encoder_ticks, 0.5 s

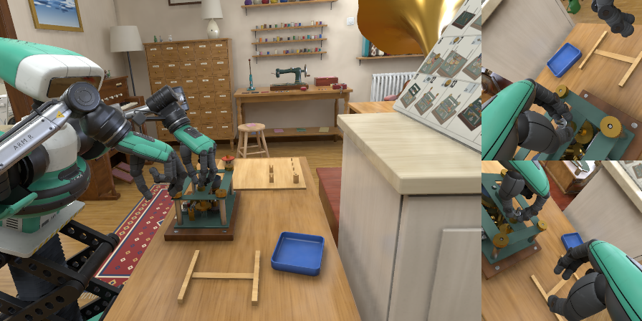R joints 100 76 -50 127 91 -82 27, 474 -218 175, 1 1 -100, 91 42 1, 31, tips 15 24 124, 24 70 125, 6 70 125, -10 40 66, -22 39 60. L joints 120 26 -83 108 73 -78 59, 519 -56 129, 0 0 -100, -90 44 0, 7, tips 16 -35 124, 24 -56 125, 7 -59 126, -10 -41 58, -22 -41 53. Torso joints 113. Base. Camera 690 -790 435, -8 94 -33, 100 7 -6
3183,2913,1475,3494,3082,1111,2356,31,15,24,124,24,70,125,6,70,125,-10,40,66,-22,39,60,3413,2344,1101,3278,2874,1163,2721,7,16,-35,124,24,-56,125,7,-59,126,-10,-41,58,-22,-41,53,113,0,0,2048

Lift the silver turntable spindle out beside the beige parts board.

3187,2875,1473,3488,3075,1101,2360,31,15,24,124,24,70,125,6,70,125,-10,40,66,-21,39,60,3484,2317,1161,3200,2965,1103,2664,0,17,-47,120,22,-51,123,6,-53,123,-11,-42,56,-21,-42,52,114,0,0,2048
